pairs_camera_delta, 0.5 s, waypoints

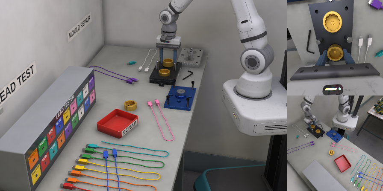R 118 -168 1989, 1 88 48, -97 -11 21, 51. Camera 881, -1 -87 -49

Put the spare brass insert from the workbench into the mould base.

position x=+0 y=+6 z=+4 rotation rx=+0.1 ry=+0.7 rz=+0.5 grip=-11
